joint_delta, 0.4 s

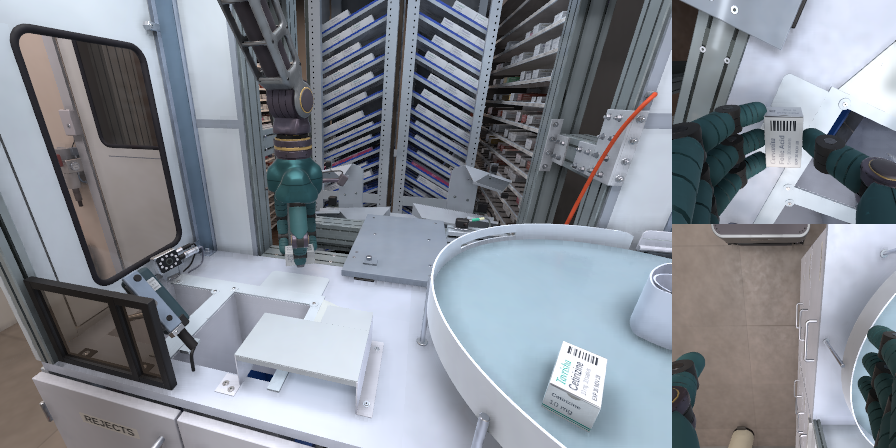R joints -21 41 16 88 -30 67 -40, 640 126 300, 0 0 -100, 0 100 0, 202, tips 0 -119 232, 37 116 235, 0 116 235, -37 116 235. L joints 83 17 2 110 -6 33 38, 118 798 95, 0 1 -100, 42 -91 -1, 40, tips 0 35 231, 37 -34 234, 0 -34 234, -37 -34 234. Torso joints 69. Camera 382 153 449, -23 89 -38, 97 25 0

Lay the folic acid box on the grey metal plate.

R500500500500500499500500 L442544503374475594628486t500490497i500506498m500506498r500506498
